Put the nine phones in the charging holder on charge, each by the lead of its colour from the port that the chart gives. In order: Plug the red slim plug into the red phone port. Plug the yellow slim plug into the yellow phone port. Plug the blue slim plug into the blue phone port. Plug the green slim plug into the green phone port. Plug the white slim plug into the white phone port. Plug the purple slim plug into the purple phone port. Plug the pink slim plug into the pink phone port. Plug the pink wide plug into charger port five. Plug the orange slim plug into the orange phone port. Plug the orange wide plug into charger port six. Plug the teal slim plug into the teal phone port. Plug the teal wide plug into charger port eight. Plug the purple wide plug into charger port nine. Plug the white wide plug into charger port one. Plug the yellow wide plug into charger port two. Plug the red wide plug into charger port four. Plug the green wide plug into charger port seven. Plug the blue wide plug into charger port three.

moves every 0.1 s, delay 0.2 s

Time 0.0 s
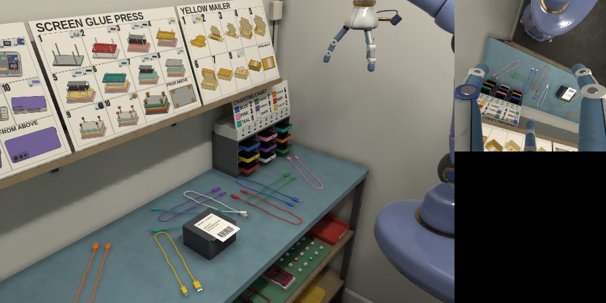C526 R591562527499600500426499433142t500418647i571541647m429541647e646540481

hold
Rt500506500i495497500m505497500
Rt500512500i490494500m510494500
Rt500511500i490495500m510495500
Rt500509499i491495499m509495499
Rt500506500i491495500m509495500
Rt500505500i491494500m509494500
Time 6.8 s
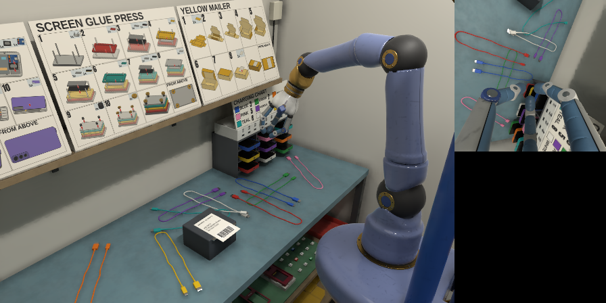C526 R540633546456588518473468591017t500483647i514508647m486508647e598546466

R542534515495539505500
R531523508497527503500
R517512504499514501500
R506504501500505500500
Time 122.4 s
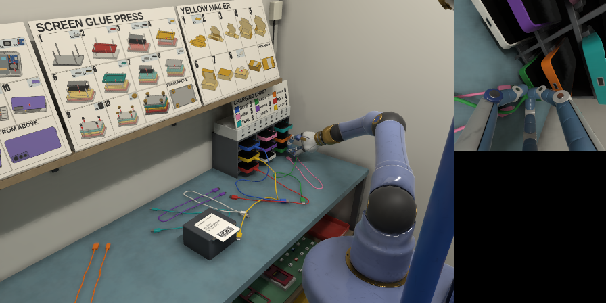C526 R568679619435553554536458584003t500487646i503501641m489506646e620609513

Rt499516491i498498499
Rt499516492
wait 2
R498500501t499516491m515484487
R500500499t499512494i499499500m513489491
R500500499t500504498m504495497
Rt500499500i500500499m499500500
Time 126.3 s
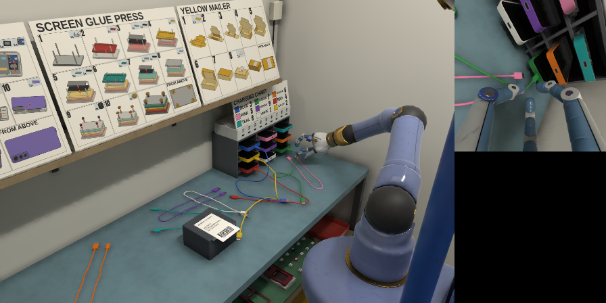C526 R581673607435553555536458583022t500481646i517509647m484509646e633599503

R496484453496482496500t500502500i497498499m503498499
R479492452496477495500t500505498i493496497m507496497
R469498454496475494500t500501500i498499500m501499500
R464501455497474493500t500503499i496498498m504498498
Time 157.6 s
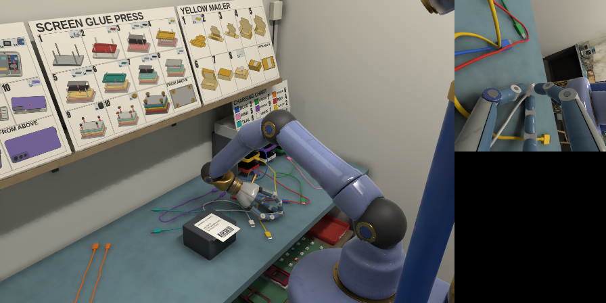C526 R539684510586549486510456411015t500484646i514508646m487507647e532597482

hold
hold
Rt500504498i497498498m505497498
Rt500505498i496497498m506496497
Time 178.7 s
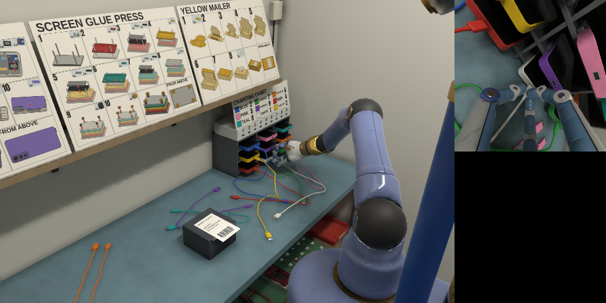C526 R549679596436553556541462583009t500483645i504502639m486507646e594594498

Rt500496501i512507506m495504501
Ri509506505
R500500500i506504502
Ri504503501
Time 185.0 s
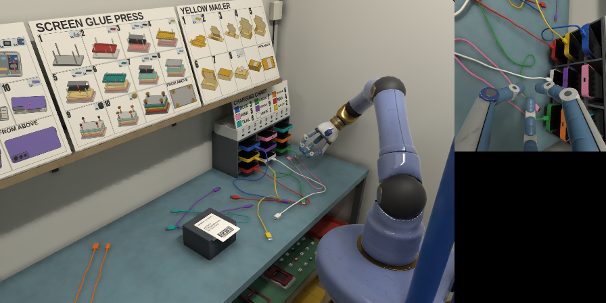C526 R573667583435573480439466571020t500482646i515509646m484509646e614585520

R475501477504465493500
R475500477505465494500
R475500477505466494500
R475501476506466495500
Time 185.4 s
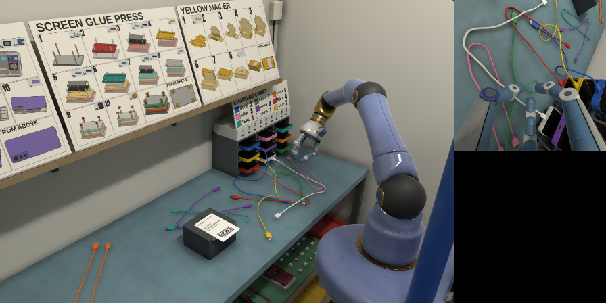C526 R564667573457580459411470535020t500482646i515509646m484509646e602589523

R475500476507465496500
R476500476508465497500
R477501475508466498500
R478501475508467498500
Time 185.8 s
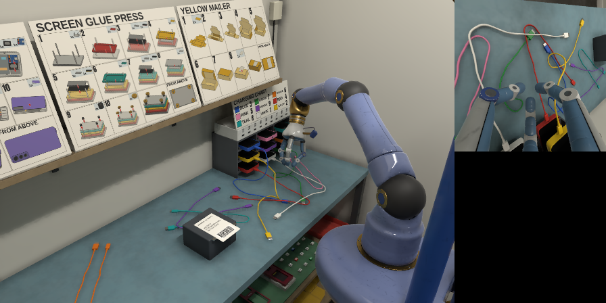C526 R554668563486587453405475482020t500482646i515509646m484509646e589586519

R478500476508467499500
R478500476508466501500
R479500476508466502500e483480477
R479501476508466503500e486480476
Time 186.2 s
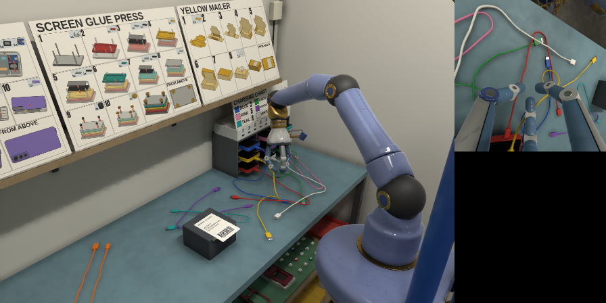C526 R545669552509592463427481434020t500482646i515509646m484509646e580579511

R479501476507466504500
R479501476506467505500
R480501477505467506500
R480501477505467507500
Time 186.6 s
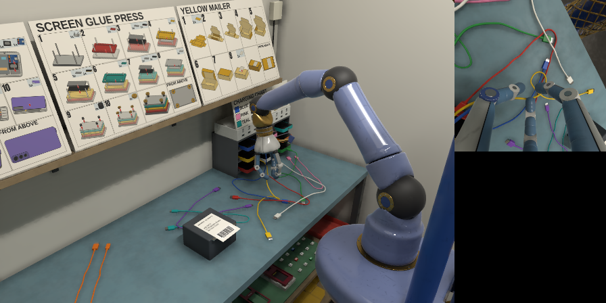C526 R536669542518597481471487405020t500482646i515509646m484509646e575571502

R480501478504467507500
R480501478503467508500
R480501479502467508500
R481502479501466508500
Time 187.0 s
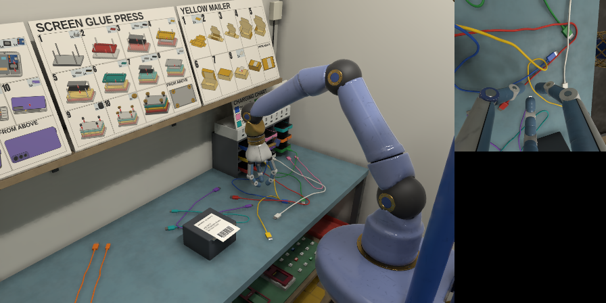C526 R526670533513599496523493403020t500482646i515509646m484509646e575565495

R481504481500467508500
R486507487498471508500
R491510492498476506500
R496512497498482505500
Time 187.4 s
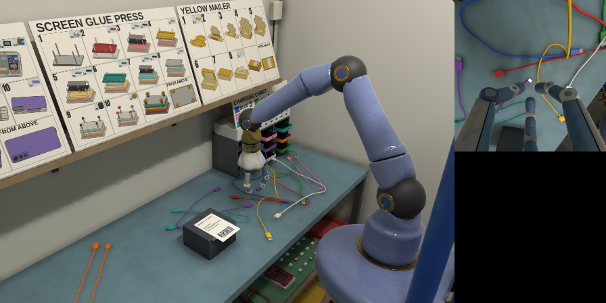C526 R517673525501600500571499429020t500482646i515509646m484509646e578563494

R499511500498487504500
R501506501499493502500
hold
hold
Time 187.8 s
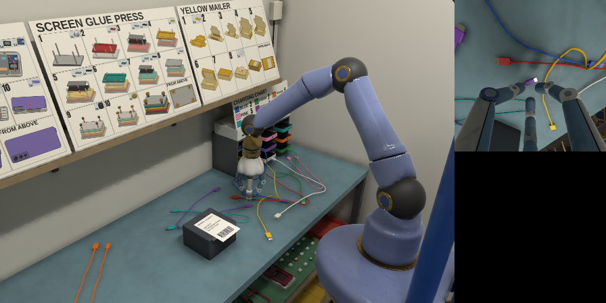C526 R517676524497600498581502442020t500482646i515509646m484509646e579565498

R500500500
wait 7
R500500501
hold
hold
hold
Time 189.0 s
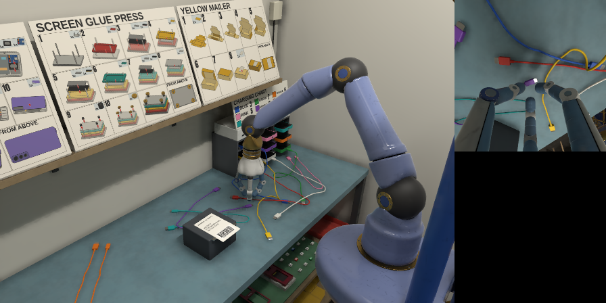C526 R517676524497600498581502442020t500482646i515509646m484509646e579565498

R499510499500506500500
R497519499500512500500
R497518499500509500500
R499512499
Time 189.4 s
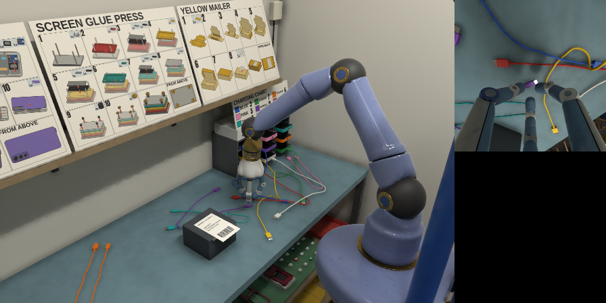C526 R516681524497600498576501435020t500482646i515509646m484509646e577567499

R500509500
R500508500
R500505500m500500501
hold
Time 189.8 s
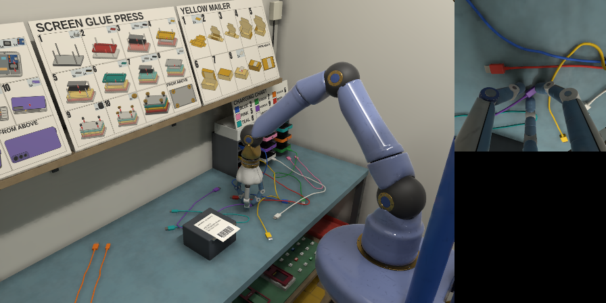C526 R516685524497600499574501433020t500482646i515509645m484509646e575569500

hold
Ri502500502
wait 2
Rt500505500i504502502m505497499
hold
Rt500505500m501499500
Rt500500499i502501502m502498499
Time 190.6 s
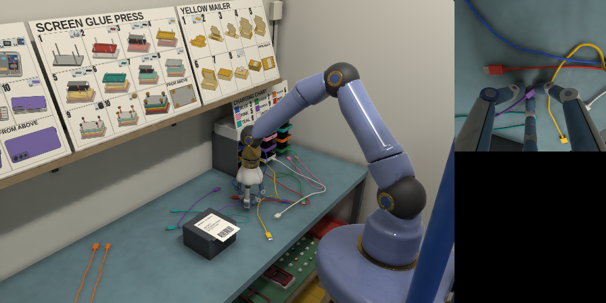C526 R516685524497600499574501433017t500484647i515509645m486509647e575569500

Rt500499500
Ri501501501
R498502500501500498500
R498501500503500493500
R497500499505500486500
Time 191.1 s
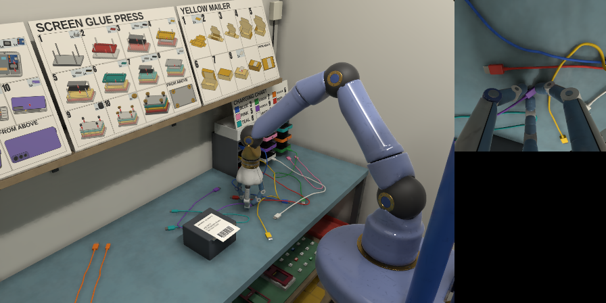C526 R516685524498600499574501432017t500485646i515509645m486508647e574569499

R496500499507500480500
R495500499508500476500
R495500499508500474500
R496501499509500474500
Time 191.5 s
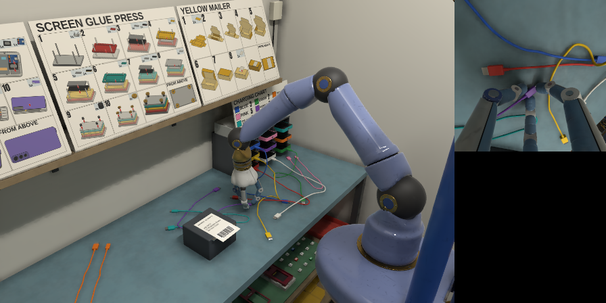C526 R515685524521597507573489432017t500486646i516510646m487508646e560575495

R496501499509499475500
R495501499509499474500
R495502499509500474500
R496502498508500476500
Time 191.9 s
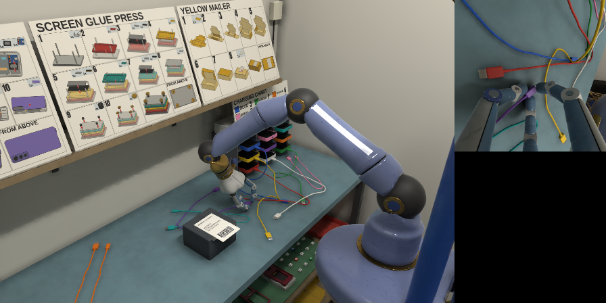C526 R514685524556581518565471430017t500485646i516510646m487508647e542592490

R497502498507500479500
R497502498506500483500
R498501499505500487500t500501499
R500500499503499492500
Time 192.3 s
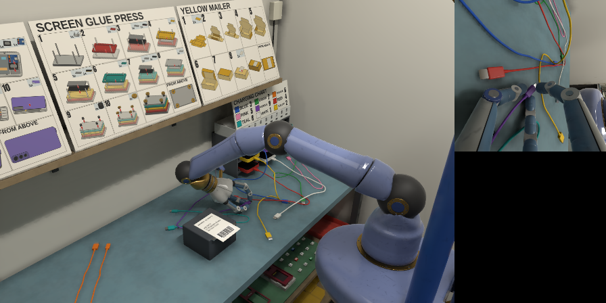C526 R513685523580554525552458425017t500485647i516510646m487508647e531612484

hold
R500500500500500499500t500501500
R500500500500500499500
hold
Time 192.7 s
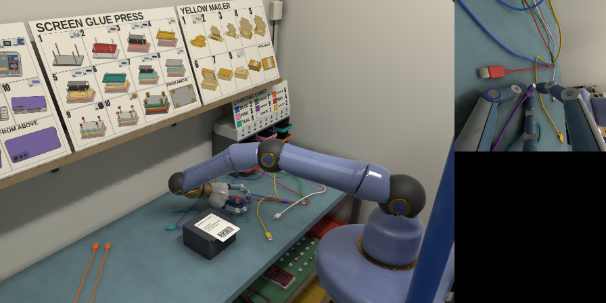C526 R513685523584547527549456425017t500485646i516510646m487508647e530618483

hold
Rt500504499i496497499m504496498
Rt500505498i495497498m505496497
R500497500i495497498m506495497
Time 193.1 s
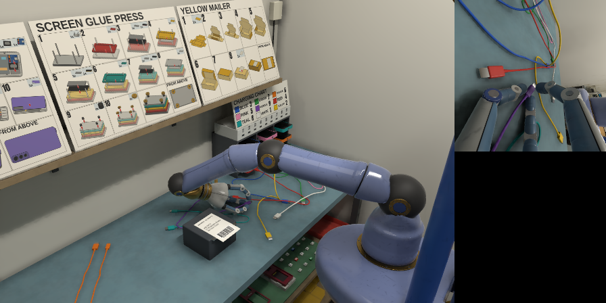C526 R513685523584547527549456425017t500485646i516510646m487508647e529618483

R500493500
R500488500t500504498
R500485500
R500490500
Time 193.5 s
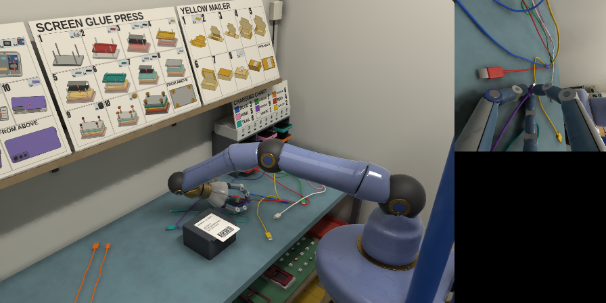C526 R513683523584547527549456425011t500486646i511507644m489508646e530616483

R501497500
hold
hold
Rm504494497
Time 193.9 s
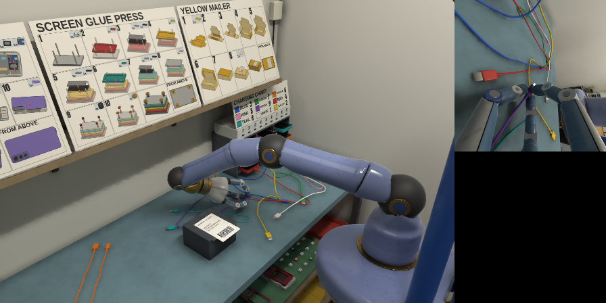C526 R513679523584547527549456425011t500487646i511507644m489508646e530614483

hold
hold
R505490498498500507500
R511478495495500515500
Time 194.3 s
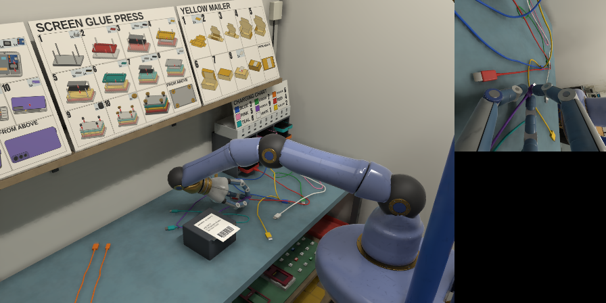C526 R513679523584547527549456425011t500486646i511507644m489508646e530614483

R518466491491500524500t500506498i498499500m505493497
R522458489489500531500t500507497i497498499m506492496
R526454487489501534500t500508496i496498498m508491495
R525455487489503533500t500508496i496497498m509490494
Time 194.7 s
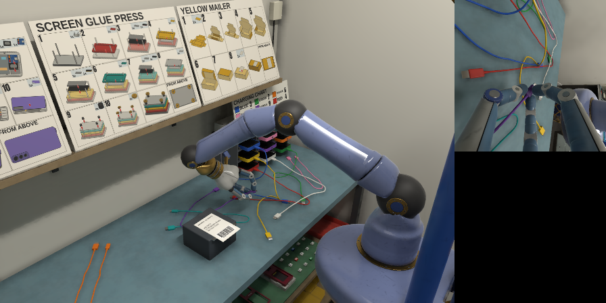C526 R519667520563574521563467429009t500487646i510506643m489507646e548579485

R521456489491511530500t500509495i496497497m510490493
R515458492493520524500i496498498m511489493
R508465497497528515500t500509495
R501473501499533506500i498500499
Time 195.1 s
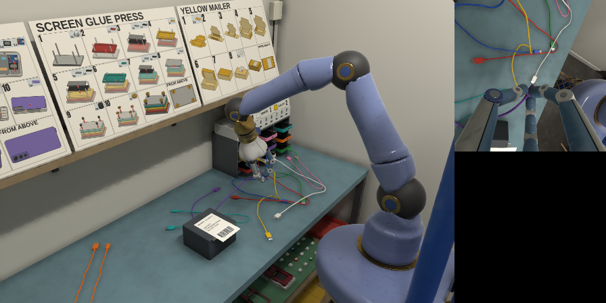C526 R527648514526596505561488422006t500487646i506503641m489507646e578554477

R498477502499535502500
R498478502499536501500
R497478502499536500500i499500500m510488492
R497479503500535499500
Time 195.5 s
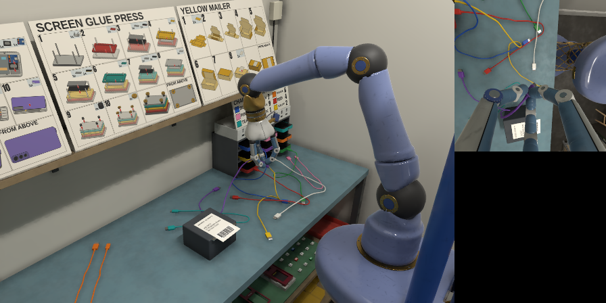C526 R527637515519598493514490402005t500487646i505503641m489507646e581552476

R497480503500534499500
R497479502500534500500
R497479503500535500500
R497479503500535500500
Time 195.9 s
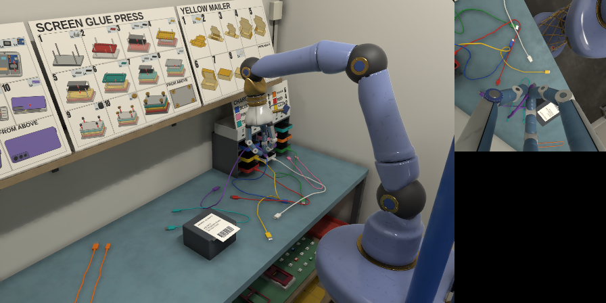C526 R526627516513598484462490408005t500487646i505503641m489507646e581552476

R497479503500535500500m509487492
R497479503500535500500
R497480503500535500500
R497479503499535500500
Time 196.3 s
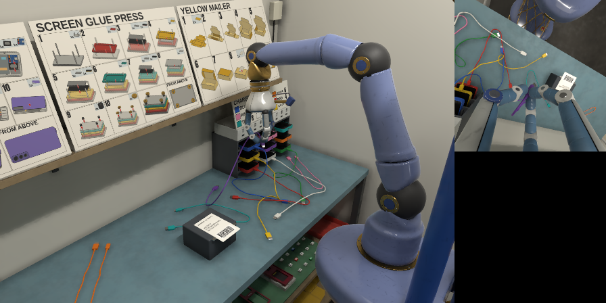C526 R524618517503598480420490441005t500487646i505503641m489507646e583551474

R497476504498535501500
R496474505497534501500
R497472505495534502500
R497469504494534504500
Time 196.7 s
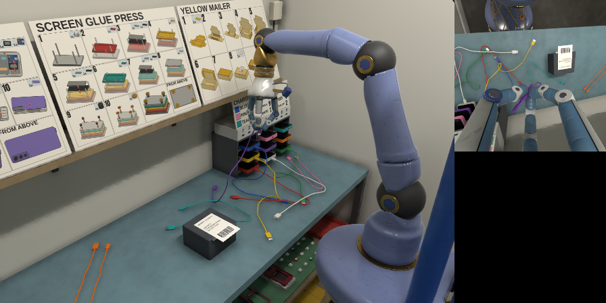C526 R522607519491597479401488491005t500487646i505503641m489507646e585550473

R498466505493534506500i500499500m509487492
R498466505493533508500
R498466505494533509500
R499465503495533509500
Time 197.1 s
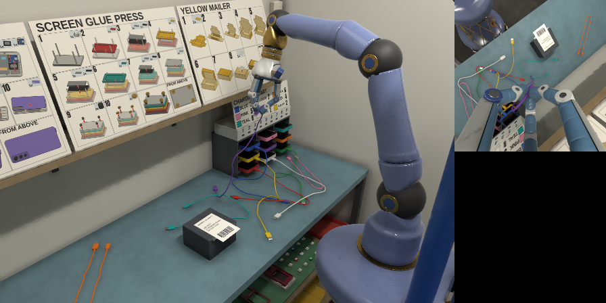C526 R520593521471593479412482543006t500487646i505503641m489506646e589549470

R499465503497533510500
R499466504498534511500
R499466503499534511500
R499466502501533510500
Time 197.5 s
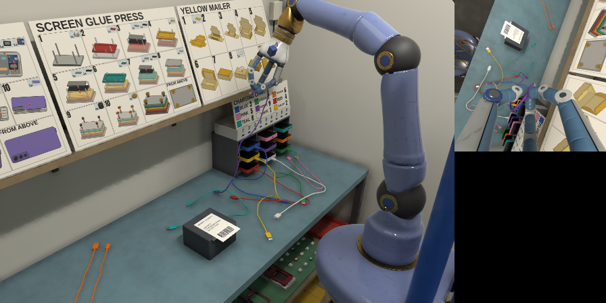C526 R519577523450586495448475582006t500487646i505503641m489506646e596545462

R498466502502533510500
R498466502503533510500
R498470501504530508500
R498475500505525507500
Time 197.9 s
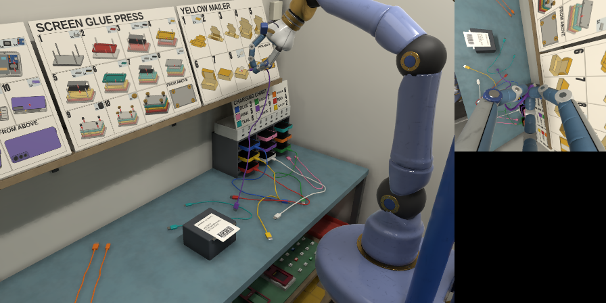C526 R518561525442578525499469595006t500487646i506503641m489506646e603544451

R498481501504519505500i501500500
R499486501503513503500
R500493501502507502500t500508496i503501501m507489494
R500498500t500507497i504502502m506491495
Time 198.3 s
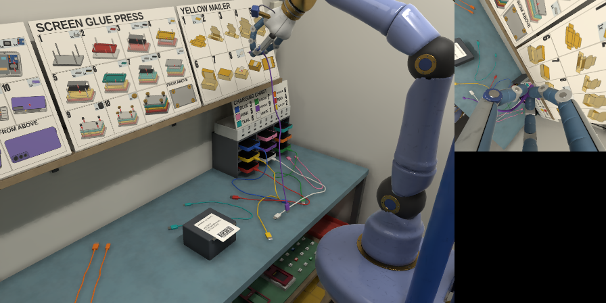C526 R518552526447571545529465589006t500487646i506503641m489506646e605544447

Rt500506498m505493497
Rt500505498i503503502m504495498
hold
hold
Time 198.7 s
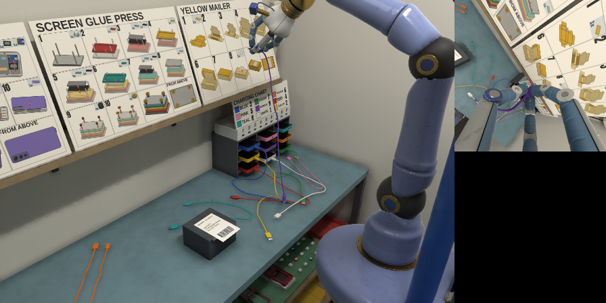C526 R518552526447571547531465588010t500486646i510505643m488507646e605544447

Rm505494497
hold
hold
hold
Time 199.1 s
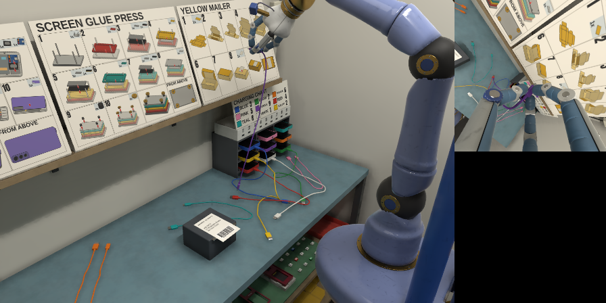C526 R518552526447571547531465588011t500487646i511506644m488507647e605544447

hold
hold
hold
hold
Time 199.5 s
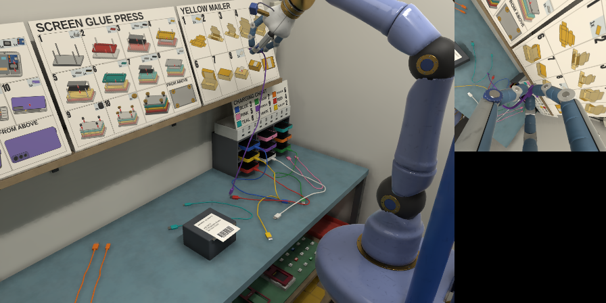C526 R518552526447571547531465588011t500487646i511506644m488507647e605544447

hold
hold
hold
hold
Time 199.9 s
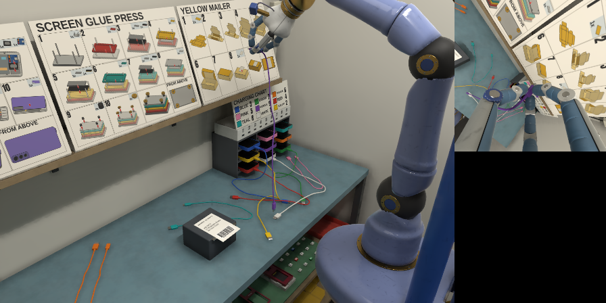C526 R518552526447571547531465588011t500487646i511506644m488507647e605544447

hold
hold
hold
hold
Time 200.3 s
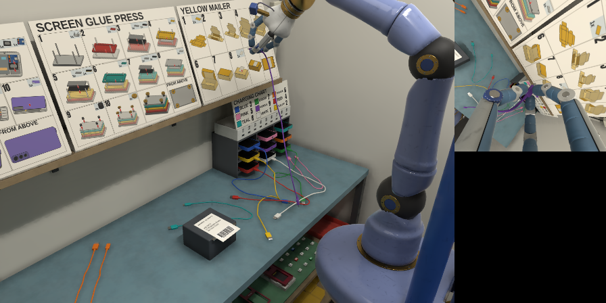C526 R518552526447571547531465588011t500487646i511506644m488507647e605544447

hold
hold
hold
hold
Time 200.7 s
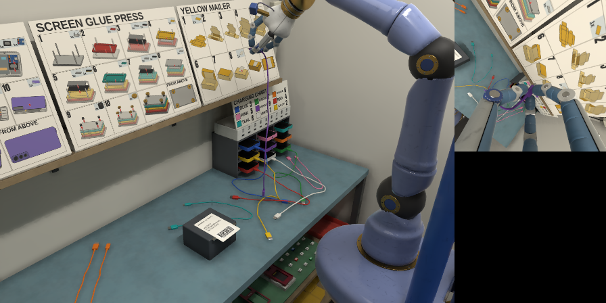C526 R518552526447571547531465588011t500487646i511506644m488507647e605544447

hold
hold
hold
hold
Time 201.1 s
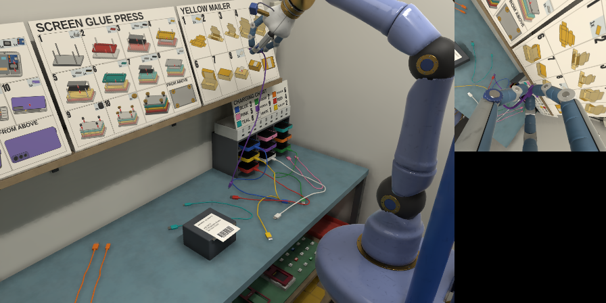C526 R518552526447571547531465588011t500487646i511506644m488507647e605544447

hold
hold
hold
hold
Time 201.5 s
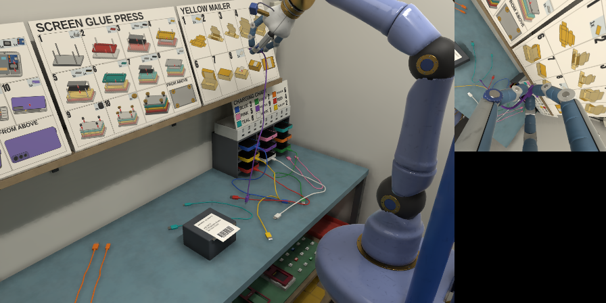C526 R518552526447571547531465588011t500487646i511506644m488507647e605544447

hold
hold
hold
hold
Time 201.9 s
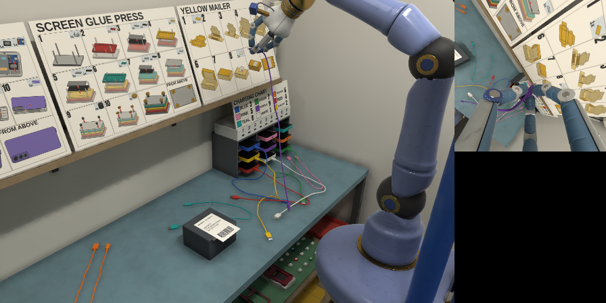C526 R518552526447571547531465588011t500487646i511506644m488507647e605544447

hold
hold
hold
hold
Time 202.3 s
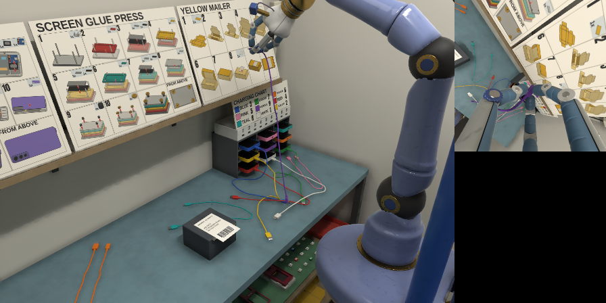C526 R518552526447571547531465588011t500487646i511506644m488507647e605544447

hold
hold
hold
hold
